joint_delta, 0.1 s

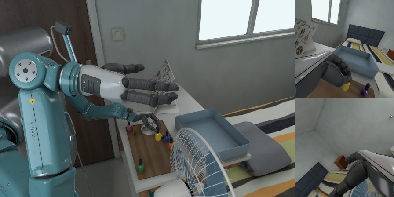R joints 85 39 -14 121 31 -108 116, 520 -299 641, 86 49 -18, 48 -87 -6, 96, tips 15 -12 123, 21 106 124, 4 106 125. L joints 18 23 -30 119 -13 -69 109, 543 159 151, 62 -51 -60, -64 -77 0, 9, tips 15 -33 124, 24 -56 125, 6 -57 125. Torso joints 317. Base. Camera 507 -663 805, 0 87 -50, 100 -3 -5

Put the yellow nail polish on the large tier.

R500500499500500499500500 L478545555567526446506491t501488497i499504499m499507496 B500500500
